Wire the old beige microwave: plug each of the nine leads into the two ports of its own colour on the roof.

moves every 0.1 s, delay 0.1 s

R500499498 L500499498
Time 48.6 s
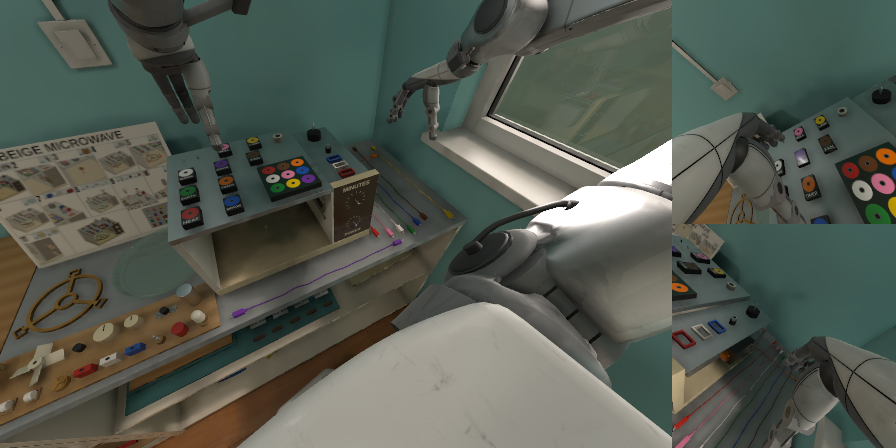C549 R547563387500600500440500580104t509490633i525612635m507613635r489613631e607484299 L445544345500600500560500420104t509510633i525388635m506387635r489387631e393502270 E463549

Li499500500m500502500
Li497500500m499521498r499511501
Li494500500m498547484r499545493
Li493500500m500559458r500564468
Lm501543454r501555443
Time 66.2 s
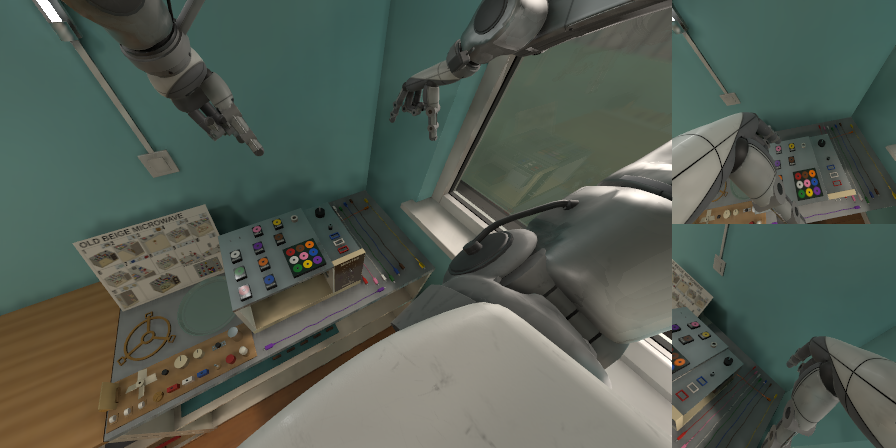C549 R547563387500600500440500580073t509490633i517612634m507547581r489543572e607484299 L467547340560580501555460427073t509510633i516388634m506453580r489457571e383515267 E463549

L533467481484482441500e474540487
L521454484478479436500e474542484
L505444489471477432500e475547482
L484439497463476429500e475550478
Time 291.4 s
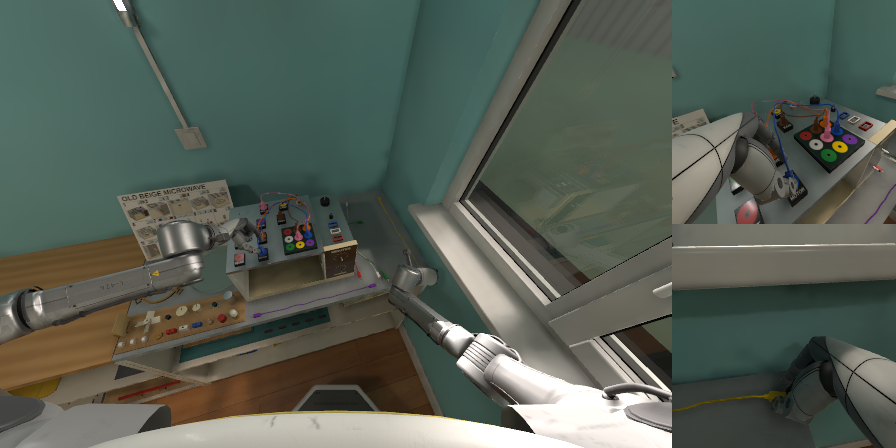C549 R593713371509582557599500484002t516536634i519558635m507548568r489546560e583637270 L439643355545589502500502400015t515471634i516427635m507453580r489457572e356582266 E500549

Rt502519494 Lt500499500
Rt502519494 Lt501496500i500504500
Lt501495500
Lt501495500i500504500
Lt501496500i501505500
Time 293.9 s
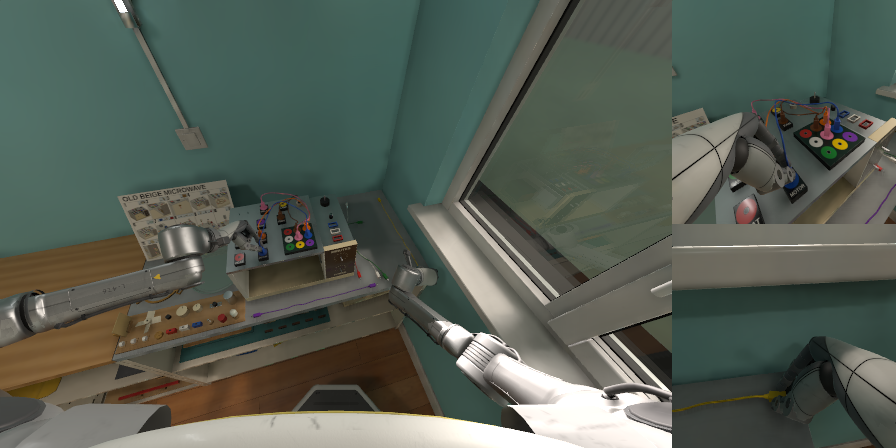C548 R592714372509581557599500484002t516536634i519558635m507549568r489547560e582637272 L438645356546589503499504400000t517457634i518440636m507452571r489454562e355584266 E500549

L501511499i500504499m500500501r500501502
L502504501t501494499i501507498m500500503r500501503
L502503502t500494499i501508498m500500503r500501503
L502503500t501493498m500500503
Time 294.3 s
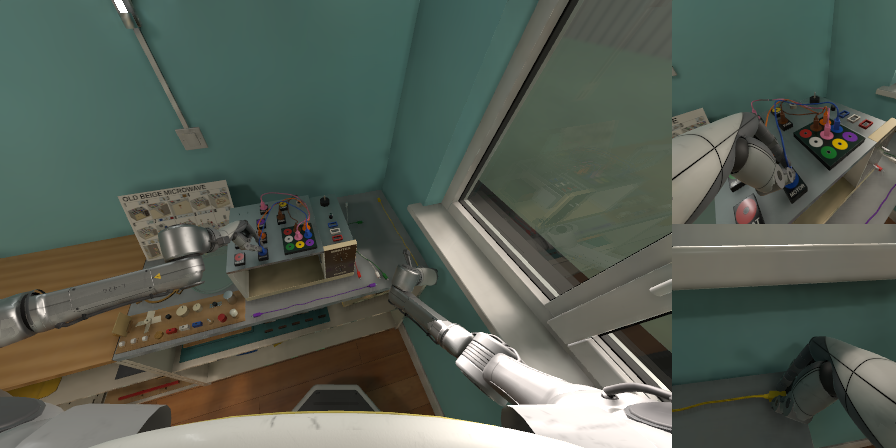C548 R593714372509582557599500484001t516536634i519559636m507549568r489547560e583637271 L439645356545589502500503400000t517459634i518441635m507453572r489455564e356583267 E500549

Lt501492498
Rt505518494 Lt501492498
Rt505518494 Lt501492498i501506498
R498499498t505518494 L502503500t500497499i500502499r500500501
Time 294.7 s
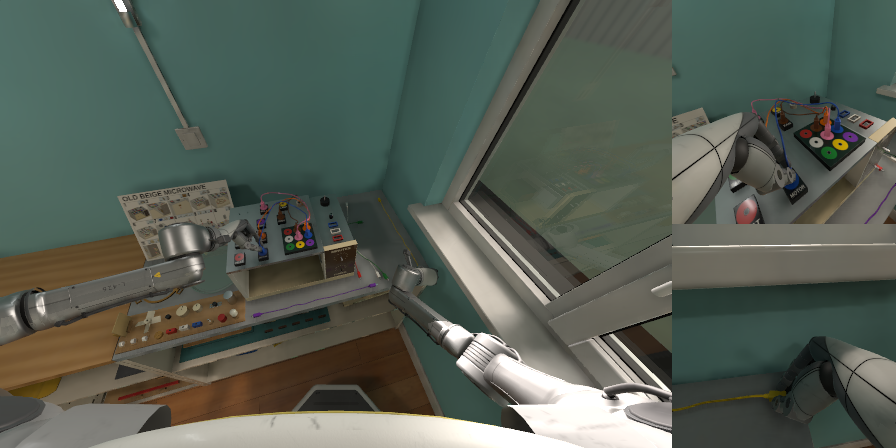C548 R593714372509582557599500484001t516536634i519559636m507549568r489547560e583637271 L439645356545589502500502400000t517459634i518441635m507453574r489455565e356583267 E500549

R493495496t505518494 L502502500t498507500i499492500m499500502r500501503
R485489492t505516495i501485494 L502501499t498515500i499483501m499500505r500501505
R477483488t504511497i500491497 L501500499t498516500i499482501m500500506r500501505
R474476487501499500500t505512496i501490496e501504487 Lt498513499i499488500m500501504
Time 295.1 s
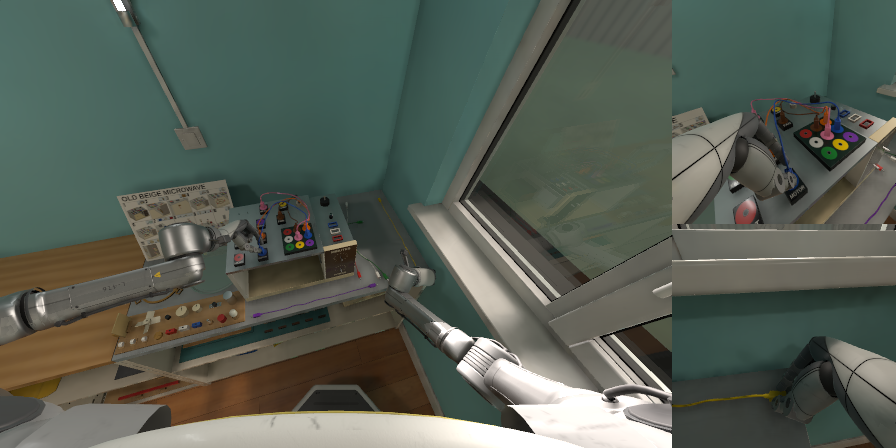C549 R585708367509582557599500484002t516536634i517560636m507549568r489547560e582639266 L439645355545589502500502400018t515473634i517425636m507453580r489456571e355583265 E500549

R475469488503498500500t505514496i502488496e505503487 L501497498t499505500m500500501
R479461491505495500500t505515495i503486494e509502485 L501494498t500501500
R483453494507493500500t505517495i503484494e513500484 L501490499
R485448496508492500500t505517494i503483493e516499486 L501481499
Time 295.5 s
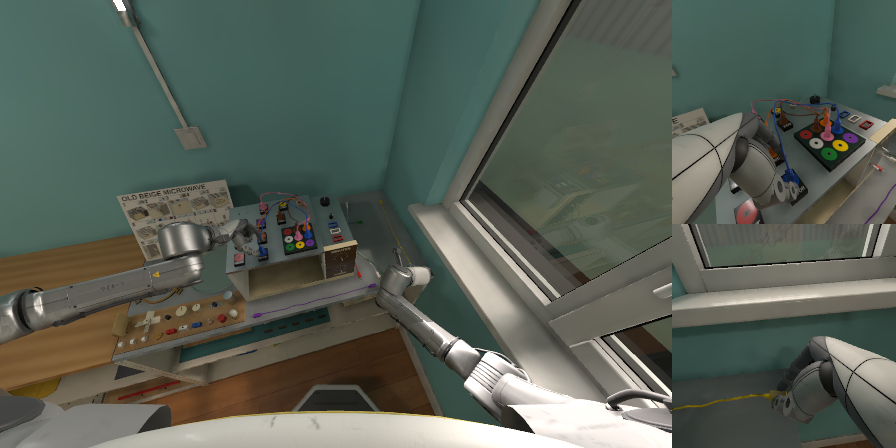C549 R577693365505578562600501490001t516537634i518559636m507549568r489547560e586640259 L439643355545589502500502400022t514476634i516423635m507453580r489456571e355581266 E500549

R486447497509492501500t505517494e516498489 L501473499
R485445497509492501500t505517494i502483493e515497491 L499466499
R486445497509491500500t505517494e514496494 L497461500
R487446499509491500500t505517494e514496498 L494458502
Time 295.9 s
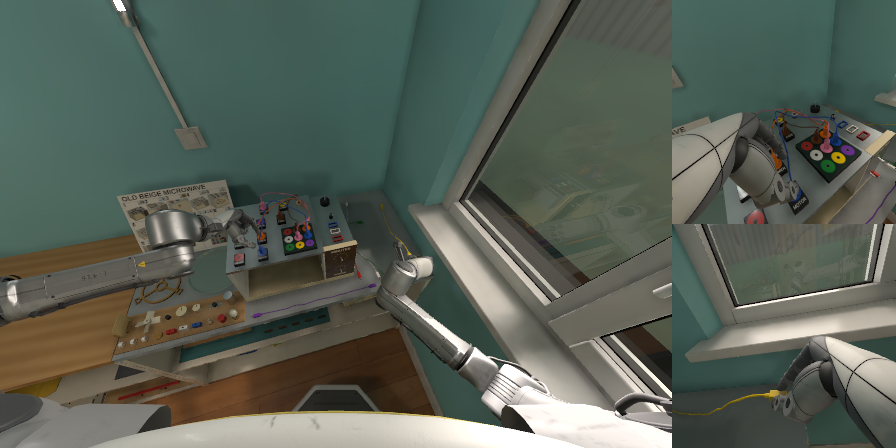C549 R570670364497570571600502502001t516537634i517560636m507549568r489547560e593639255 L438630355545589502500502400022t514476634i516423635m507453580r489456571e352571267 E500549

R489446501509492500500t505517494e513495502 L492457503
R493445505508493501500t505517494e512493507 L495461506
R496445508508493501500t505517494e512492512 L502466509500502500500
R497447511507493500500t505517494e512491516 L515476514499504500500
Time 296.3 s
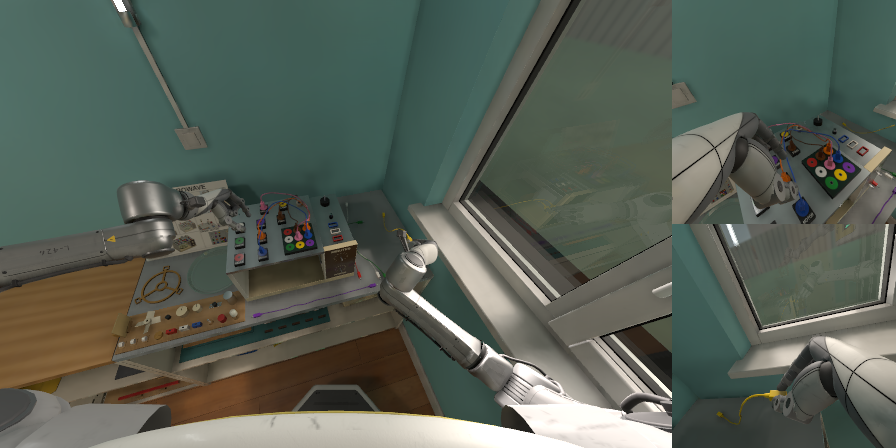C549 R565644367487560579599502515001t516537634i517560636m507549568r489547560e598636257 L436612359545589501498502400022t514476634i516423635m507453580r489456571e351558269 E500549

R498449513507493500500t505517494e510491519 L528486518499506500500
R496454521506494500500t505517494e504490526 L536492522500507499500
R494461530505496500500t505517494e498489533 L539495522500507499500
R491468538504497501500t505517495e491488540 L539495522500507500500
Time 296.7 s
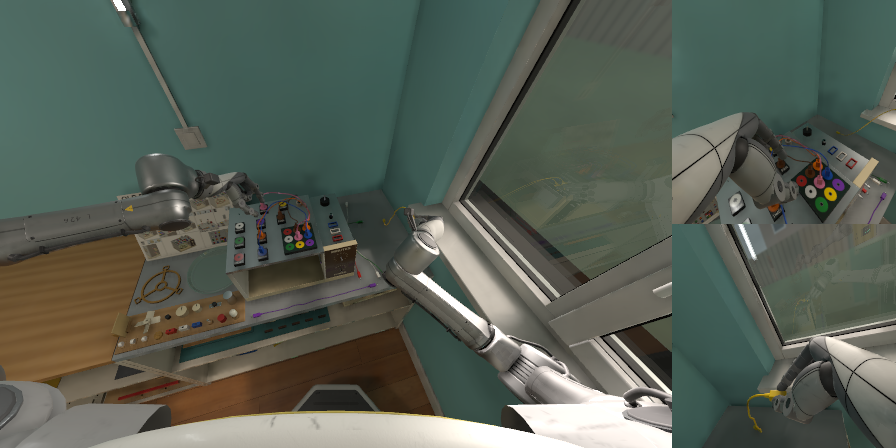C549 R563627375481555581598500522001t516537634i517560636m507549568r489547560e600632268 L449609367546589496489501401022t514476634i516423635m507453580r489456571e357561283 E500549

R489473544t505517495e487487543 L538495522500507500500
R488475546502498500500t505515495i503484494e484484544 L539495522500507499500
R487474546502498500500t505517494i503483493e484482542 L539496521500507499500
R487471536503497500500t505517494e488482537 L535499520501507500500
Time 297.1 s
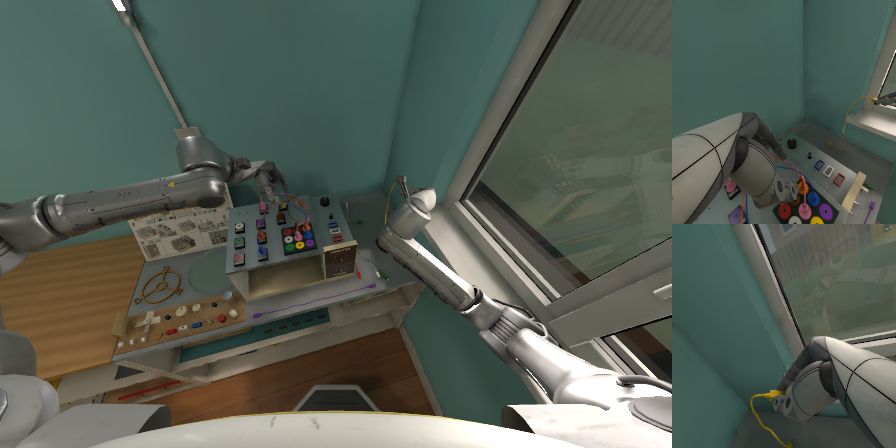C549 R557616395479553582597500525001t516537634i518560636m507549568r489547560e594626285 L465608376546588490478500402022t514476634i516423635m507453580r489456571e368564298 E500549

R485465524503495500500t505517494e492483530 L531503518501506500500
R483458508504493499500t505515495i503484494e497485522 L526508515500505500500
R482451495504491499500t504510497i502490496e501486517 L523512514500505499500
R482448488504490499500t504508498i502491497e503486515 L520514514501504499500
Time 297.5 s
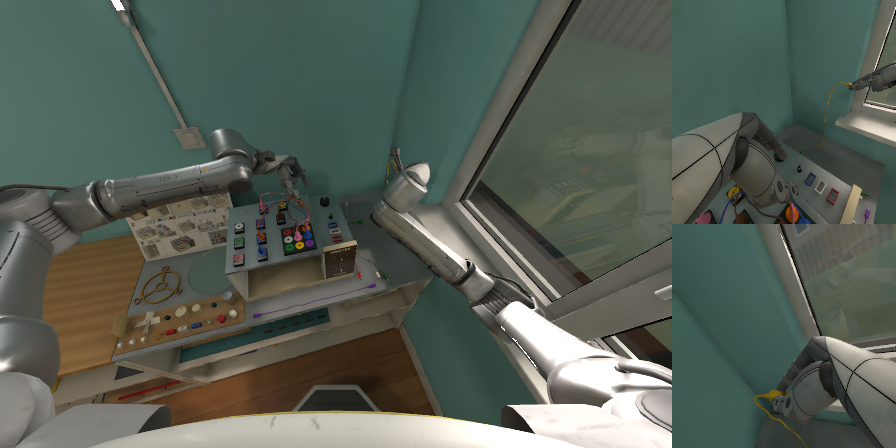C549 R550599400472549582594498534001t516537634i518560636m507549568r489547560e592619295 L477611384545588486470500405022t514476634i516423635m507453580r489456571e378566308 E500549

R481447487504490498500t504507498i501492497e502485516 L519515514501504500500
R481448487504490498500t504508498e500483518 L520516514500504500500
R481449488504490499500t504508498e499482519 L520516514500504500500
R481449488504490499500t504508498m500500501r500499501e498480520 L520515514500504500500
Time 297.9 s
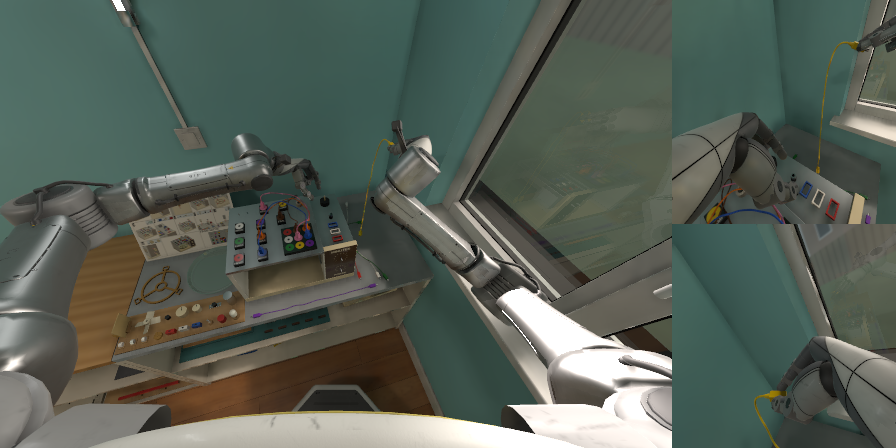C549 R541577395461545580588493547002t516536634i518560635m507549568r489547560e592612302 L485619390544588482464500407022t514476634i516423635m507453580r489456571e388570315 E500549

R481448487504490499500t504508498e497478521 L520515514501504500500
R481448486504490498500t504508498e496476522 L520515513501504500500
R481447487504490498500t504508498e494475523 L520514513500504499500
R481448488504490499500t504508498e494473522 L520515513500504499500
